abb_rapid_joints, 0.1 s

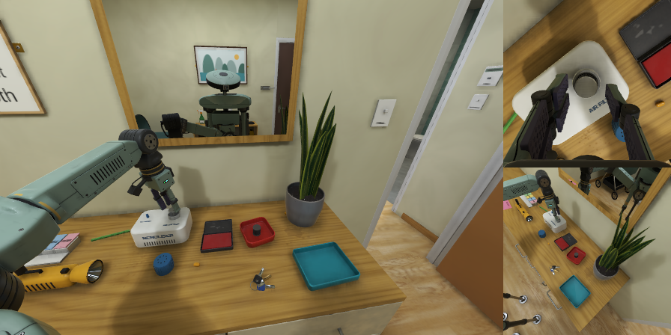R joints -64 111 82 81 67 92 -161, 776 162 130, 12 -11 -99, -65 -76 0, 46. Torso joints 585. Base. Camera 246 -19 505, 88 -19 -43, -21 -98 0
MoveAbsJ [-63.6,111.0,81.9,81.3,66.9,91.8,-160.6], vmax, fine, tool0;
g_MoveTo 45.8;
Set_torso [584.5];
Set_base [0.0,0.0,0.0];

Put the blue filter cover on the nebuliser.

MoveAbsJ [-66.1,112.8,80.1,83.8,65.1,94.3,-159.3], vmax, fine, tool0;
g_MoveTo 74.0;
Set_base [-0.1,-0.1,0.0];
